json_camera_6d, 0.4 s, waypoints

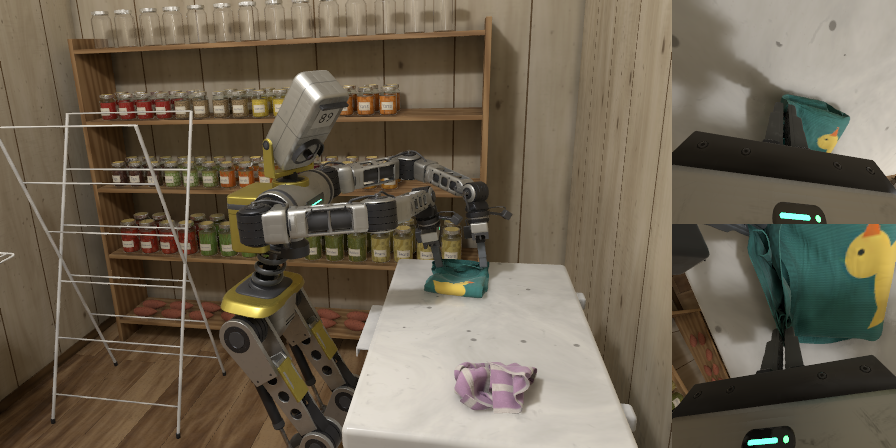R 306 112 1717, 28 90 34, -21 40 -89, 5. L 432 114 1695, 12 99 3, -23 5 -97, 5. Base. Camera 1535, -4 -95 -30
{"right": {"position": [0.306, 0.112, 1.717], "rotation": [0.935, -0.181, -0.304, -0.213, 0.399, -0.892], "gripper": 0.005}, "left": {"position": [0.432, 0.114, 1.695], "rotation": [0.966, -0.112, -0.233, -0.228, 0.055, -0.972], "gripper": 0.005}, "base": [0.000, 0.000, 0.000]}

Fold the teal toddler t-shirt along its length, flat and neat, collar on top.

{"right": {"position": [0.307, 0.113, 1.720], "rotation": [0.935, -0.179, -0.305, -0.212, 0.407, -0.889], "gripper": 0.000}, "left": {"position": [0.432, 0.115, 1.698], "rotation": [0.966, -0.112, -0.234, -0.228, 0.058, -0.972], "gripper": 0.007}, "base": [0.000, 0.000, 0.000]}
